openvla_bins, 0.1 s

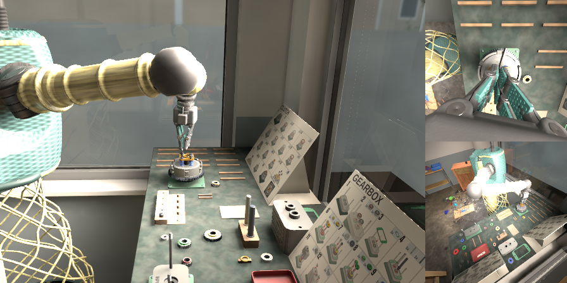R -108 9 1437, -6 93 37, 98 13 -17, 4. Base. Camera 640, 3 -94 -33

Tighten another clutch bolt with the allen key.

127 128 128 128 118 125 0 128 128 128
